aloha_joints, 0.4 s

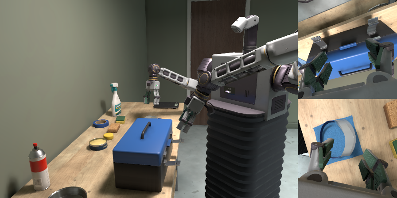R joints -49 35 73 128 -99 105 -28, 237 -586 173, 24 15 -96, 27 -96 -8, 73. L joints 127 31 -121 128 -94 43 -129, 455 -27 226, 33 -35 -88, 73 68 1, 91. Torso joints 441. Camera 1155 731 624, -54 -80 -26, -82 57 -3
[2.220, 0.540, -2.119, 2.228, -1.644, 0.753, -2.248, 0.82, -0.856, 0.605, 1.277, 2.241, -1.736, 1.831, -0.481, 0.65, 0.441]

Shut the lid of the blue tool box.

[2.280, 0.602, -2.065, 2.250, -1.516, 0.815, -2.335, 0.82, -0.856, 0.607, 1.273, 2.238, -1.738, 1.828, -0.481, 0.65, 0.442]
